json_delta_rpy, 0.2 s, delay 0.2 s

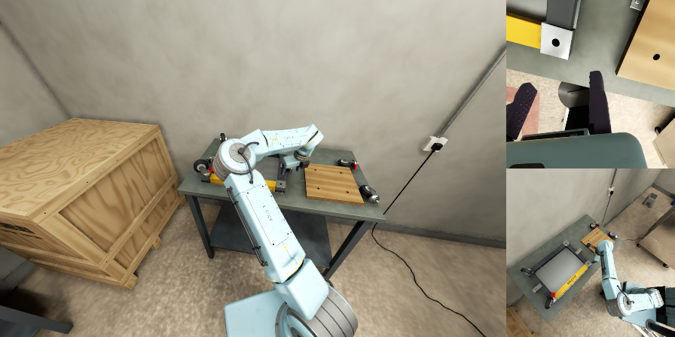R 552 -191 126, 23 -4 -97, 3 -100 5, 65. Camera 22 162 619, 75 -20 -63, -26 -96 0

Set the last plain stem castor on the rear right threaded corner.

{"arm": {"position": {"x": -18.9, "y": -53.4, "z": -3.5}, "rotation": {"roll": -1.3, "pitch": 1.6, "yaw": -2.2}}}
